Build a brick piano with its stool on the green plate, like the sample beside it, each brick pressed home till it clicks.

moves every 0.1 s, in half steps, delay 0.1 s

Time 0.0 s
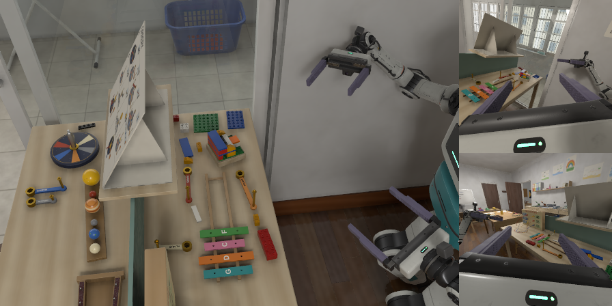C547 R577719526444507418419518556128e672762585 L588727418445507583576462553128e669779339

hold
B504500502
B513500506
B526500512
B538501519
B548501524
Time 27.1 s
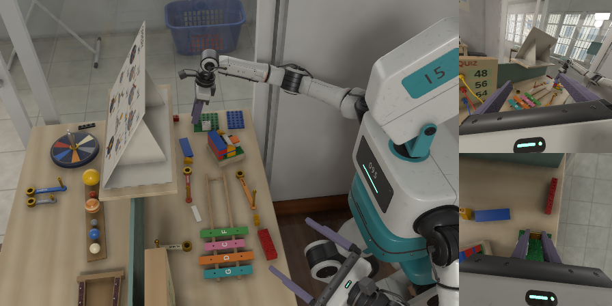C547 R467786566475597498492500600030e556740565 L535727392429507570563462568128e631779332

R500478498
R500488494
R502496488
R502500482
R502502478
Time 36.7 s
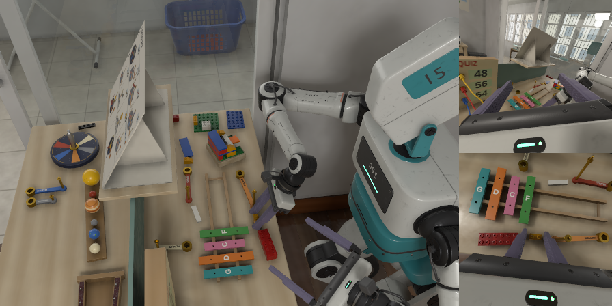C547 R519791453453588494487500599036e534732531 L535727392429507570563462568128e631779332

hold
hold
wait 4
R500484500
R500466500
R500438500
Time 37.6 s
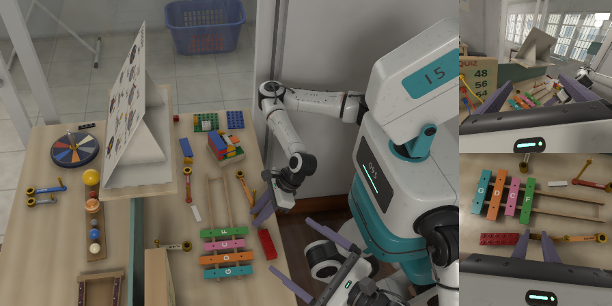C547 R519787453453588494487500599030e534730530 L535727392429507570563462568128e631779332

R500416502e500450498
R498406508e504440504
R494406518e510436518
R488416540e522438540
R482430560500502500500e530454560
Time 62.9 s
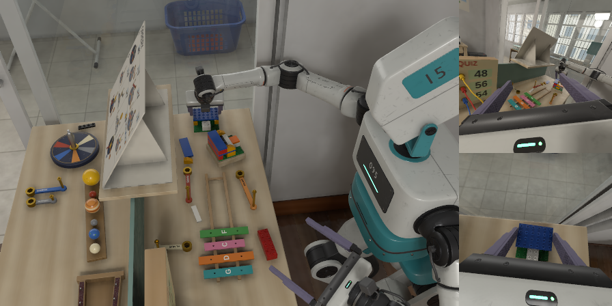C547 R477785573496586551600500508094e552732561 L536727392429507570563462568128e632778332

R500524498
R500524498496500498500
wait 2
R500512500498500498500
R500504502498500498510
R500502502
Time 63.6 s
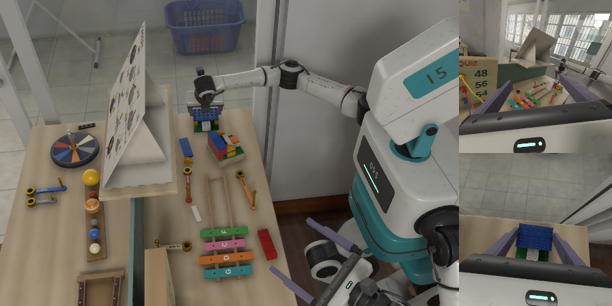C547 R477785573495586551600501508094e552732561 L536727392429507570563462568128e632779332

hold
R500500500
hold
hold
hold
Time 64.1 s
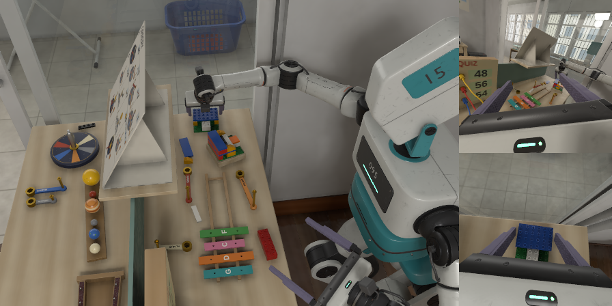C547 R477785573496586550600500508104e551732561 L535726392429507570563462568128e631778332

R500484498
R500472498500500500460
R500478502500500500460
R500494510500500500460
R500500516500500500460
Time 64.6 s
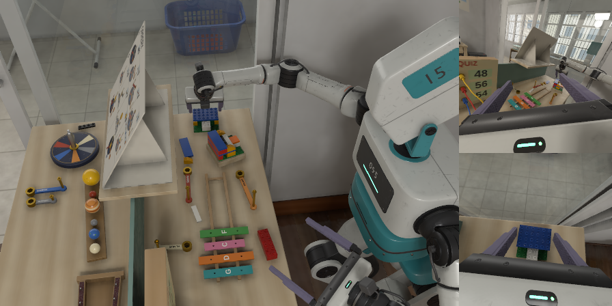C547 R477781573496587550600500508088e551731561 L535727392429507570563462568128e631778332

R498500518500500500460
R498500518
R498502518
R498502518
R500506516
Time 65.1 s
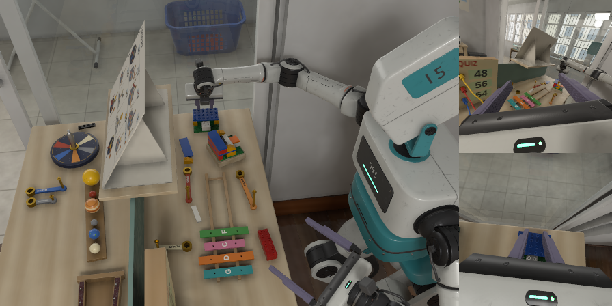C547 R477781578496587550600500508037e552731562 L535727392429507570563462568128e631778332

R500516508
R500528500498500500500
R500534494496500500500
R500544492
R500542492496498496500
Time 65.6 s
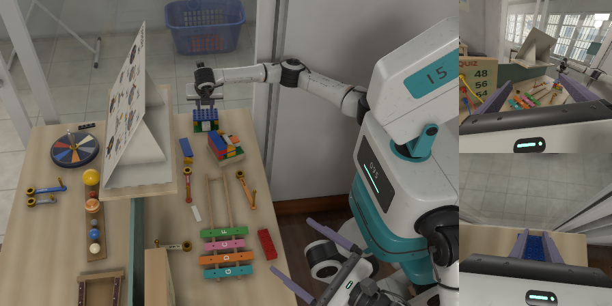C547 R477783580495586550600501508037e553732562 L536726392429507570563462568128e632778333

R500542492494498496500
hold
hold
R500526496496500498500
R500512500498500498500
R500500500
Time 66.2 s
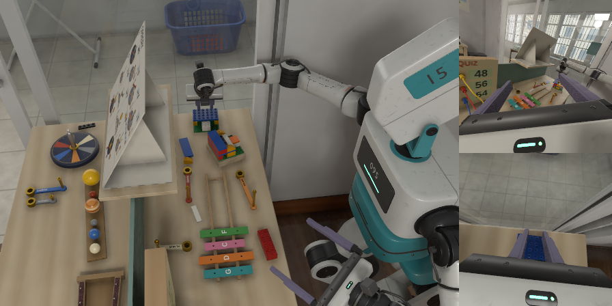C547 R477783580496586551600500508037e552732562 L536727392429507570563462568128e632779332

R500492498
R500488486
R502492472
R502500464
R502504464
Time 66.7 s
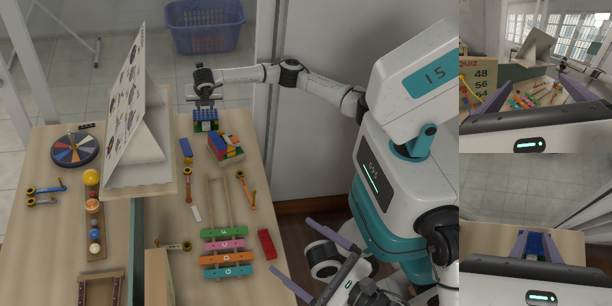C547 R477781575496587550600500508037e551731561 L535726392429507570563462568128e631778332

R500514474
R500522486498498500500
R502524496
R502532496496500498500
R502530496
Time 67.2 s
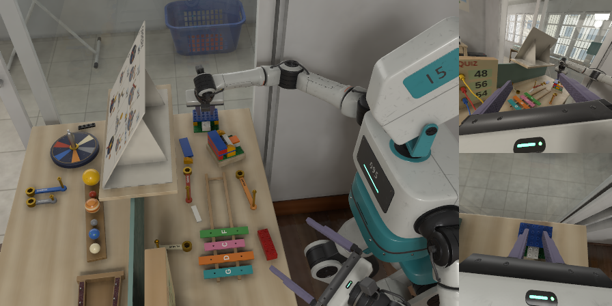C547 R477783571495587550600501508037e551732561 L536726392429507570563462568128e632778332

hold
hold
R500510500498500498500
R500490502500500498500
R500476498500498500500
R500462490500494502500
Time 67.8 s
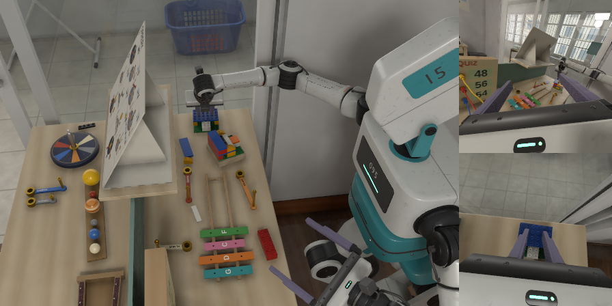C547 R477782571496586551600499509037e551731561 L535727392429507570563462568128e631779332

R500448472498484500500
R498436452500476500536
R498438432500466500500
R498454416500458500500
R498476404500452500500
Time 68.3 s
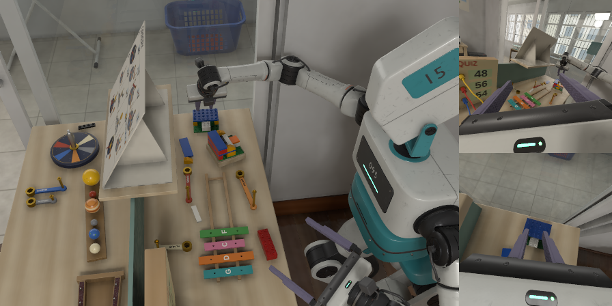C547 R477767559484586548595500531039e551727561 L535726392429507570563462568128e631778332

R498490394500448500500
R498498390500446500500e492496494
R498502388500446500500e492496490
R500502386500446500500e486498486
R500502386500446500500
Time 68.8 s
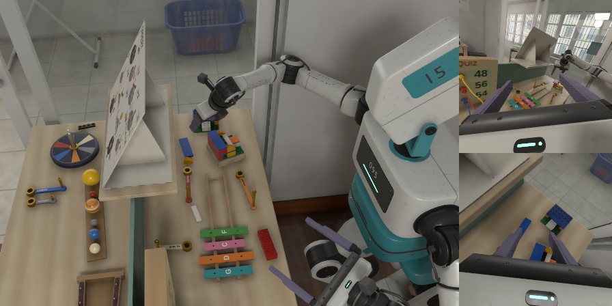C547 R476765529462586535568500573073e549726559 L535726392429507570563462568128e632778333

R500500386500446500500
R502502386498446500500
R502502384498444500500
R504500386500444500500
R504502386500446500500
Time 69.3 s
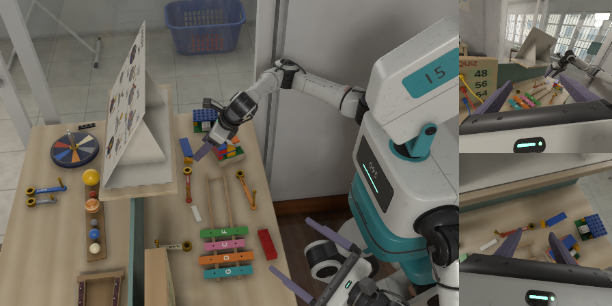C547 R477765498449585512522500597073e544727553 L535727392429507570563462568128e632778332

R504508386500446500500
R504518390498448502500
R506528396498452502500e484512470
R506544416498460500500e488514476
R504554440498470500500
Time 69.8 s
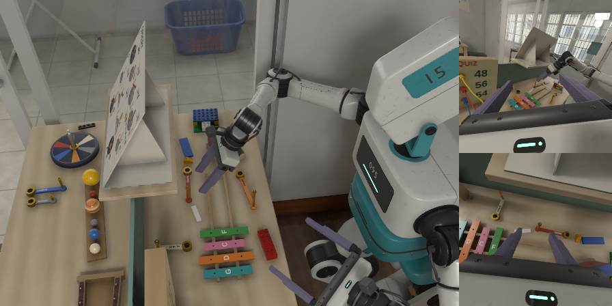C547 R478769468449585487475499597073e539730544 L535726392429507570563462568128e632778333

R502550468500484500500
R502536488500494500500
R502520496
hold
hold
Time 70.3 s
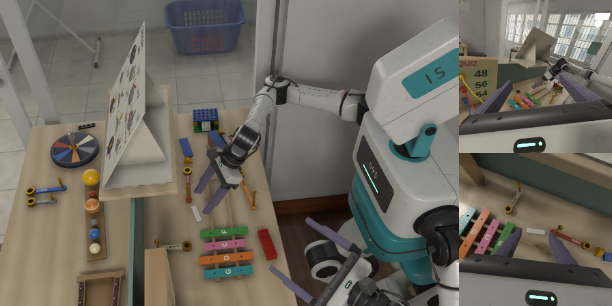C547 R479779461451585482464500593073e539734543 L535727392429507570563462568128e631778332

hold
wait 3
R492508498
R484520496
R478530492
R476534492
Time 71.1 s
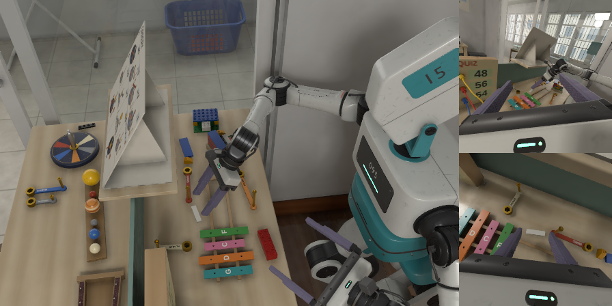C547 R477781461451585481464500593073e539735542 L535727392429507570563462568128e631778332

R478536492
R482536494
R490530498
R496520500
R500510500
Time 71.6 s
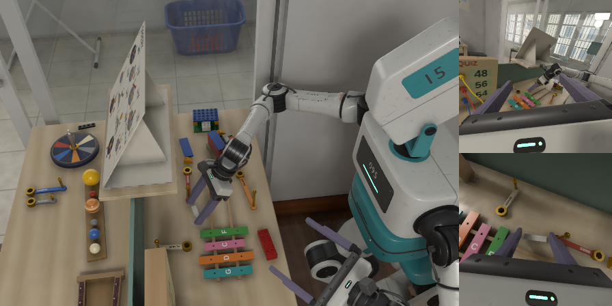C547 R472791459451585482464500593073e538740539 L535727392429507570563462568128e631778332

hold
R500500500
R500500500500500500460
R500500500500500500460
R500500500500500502460
hold
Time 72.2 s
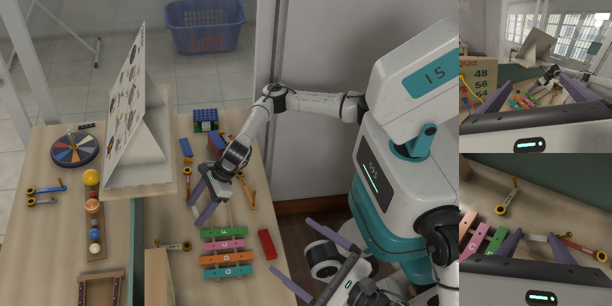C547 R472792459451585481464500593069e538740539 L535727392429507570563462568128e631778332

R500500500500500500460
R500500500500500498490
R500500500500500500490
R500500500500500500490
hold
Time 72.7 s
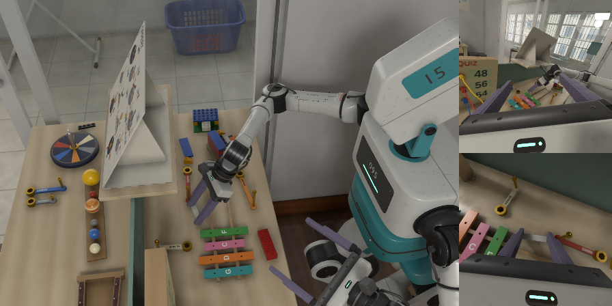C547 R472792459451585481464500593063e538740539 L535727392429507570563462568128e631778332

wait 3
R500490500
R504476502
R510452504
R516432508
R520422520500506500500
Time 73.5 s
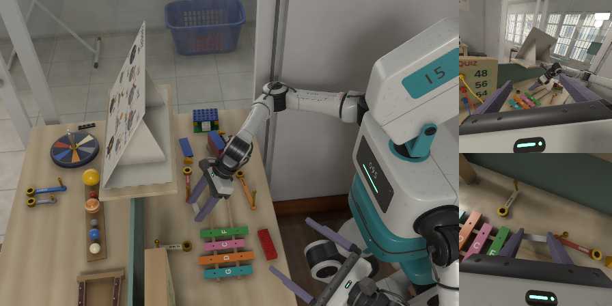C547 R474784460450585481464500593063e538736540 L535727392429507570563462568128e631778332

R522420532500512500500
R516432554500524500500
R506448576500536498500
R498466592500546498500
R496482604500552500500e516484528
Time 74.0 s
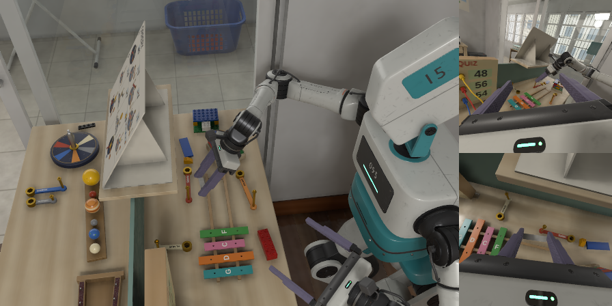C547 R477766474448585492485500599063e541729547 L535727392429507570563462568128e631779332

R496494610502554500500e518486532
R496498612502554500500
R496500612500556500500
R498500612500556500500
R498500610502556498500
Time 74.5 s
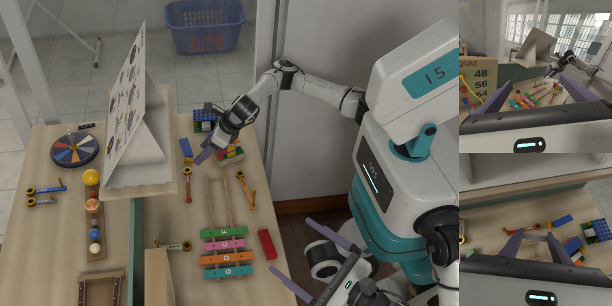C547 R476764501450585516532501595063e545727554 L535727392429507570563462568128e631779332

R500500610502556498500
R500500610500556500500
R500500610500554500500
R502502608502554500500
R504504606502554500500
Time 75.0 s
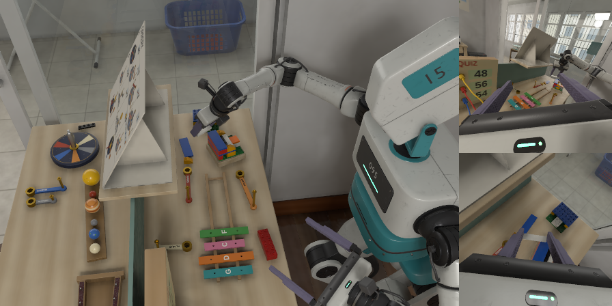C547 R476765535468586541579500562063e549727559 L535727392429507570563462568128e631779332

R504514600502552500500
R502528594502548500500
R502544584502544502500
R502554572500538502500
R502552556500528500500
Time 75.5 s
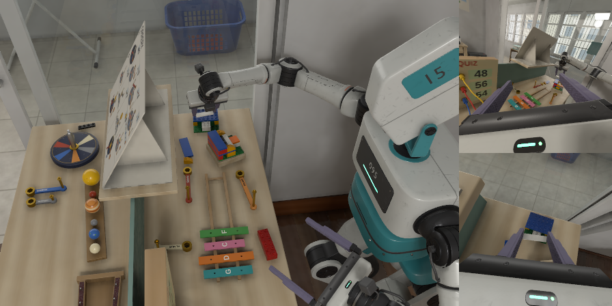C547 R477772561490585551598500520063e550730559 L535727392429507570563462568128e631779332

R502544536500518500500
R500530516502508502500
R500516504502502500500
R498506500
hold
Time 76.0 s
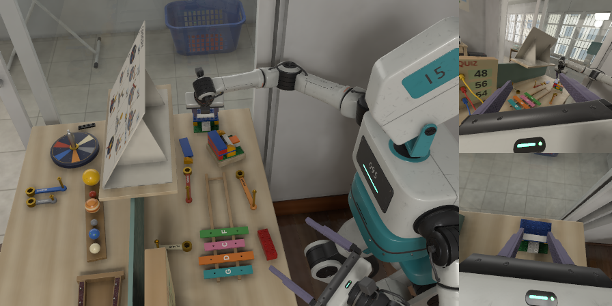C547 R478781567496585553600500508063e549732559 L535727392429507570563462568128e631778332

R500500500
hold
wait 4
R500504498
R500506498498498500500
R500508498
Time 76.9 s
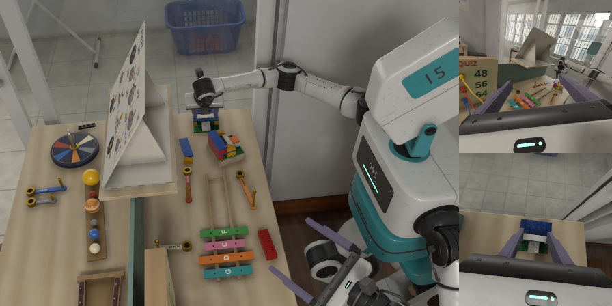C547 R477782567496585553600500508063e550733559 L535727392429507570563462568128e631778332

R500506500
R500506500
R500506500
R502512498
R502520496
